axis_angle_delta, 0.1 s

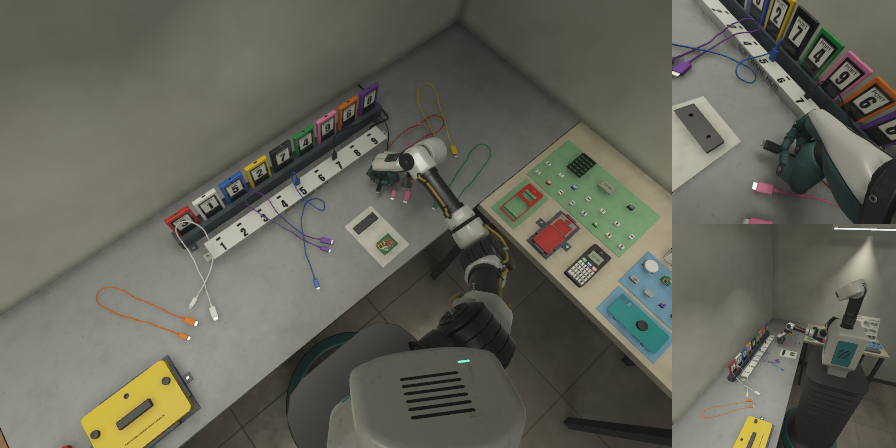R 467 -438 34, -6 12 -99, 91 41 -1, 0, tips 15 38 106, 19 52 108, 7 45 64, -10 43 57, -22 41 52. Base. Camera 97 38 1143, 29 -24 -93, -62 -78 1

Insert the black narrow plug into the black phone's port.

position: 0.0 0.0 0.0; thumb: 0.4 1.3 -0.7; index: 0.2 -1.2 -0.8; middle: 0.0 0.0 0.0; ring: 0.0 0.0 0.0; little: 0.0 0.0 0.0
base: 0.0 0.0 0.0
